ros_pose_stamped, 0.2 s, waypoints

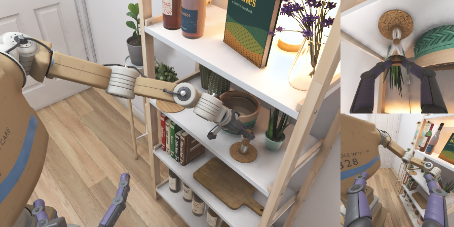R 326 -106 399, -31 93 -16, 93 34 15, 126, tips 0 -74 146, 0 74 147. L 690 368 110, 63 34 -70, -49 87 -1, 19, tips 0 17 146, 0 -18 146. Camera 502 -377 826, -8 75 -66, 100 9 -1
right_pose: {position: {x: 0.3261, y: -0.1061, z: 0.3995}, orientation: {x: -0.397, y: -0.651, z: -0.416, w: 0.495}}
right_gripper: {position: 0.1261}
right_thumb: {thumb_x: 0.0000, thumb_y: -0.0744, thumb_z: 0.1461}
right_index: {index_x: 0.0000, index_y: 0.0736, index_z: 0.1467}
left_pose: {position: {x: 0.6900, y: 0.3681, z: 0.1096}, orientation: {x: -0.234, y: 0.892, z: 0.094, w: 0.375}}
left_gripper: {position: 0.0188}
left_thumb: {thumb_x: 0.0000, thumb_y: 0.0173, thumb_z: 0.1457}
left_index: {index_x: 0.0000, index_y: -0.0182, index_z: 0.1464}

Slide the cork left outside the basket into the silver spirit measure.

left_pose: {position: {x: 0.6898, y: 0.3686, z: 0.1091}, orientation: {x: -0.234, y: 0.892, z: 0.095, w: 0.375}}
left_gripper: {position: 0.0238}
left_thumb: {thumb_x: 0.0000, thumb_y: 0.0200, thumb_z: 0.1456}
left_index: {index_x: 0.0000, index_y: -0.0208, index_z: 0.1463}
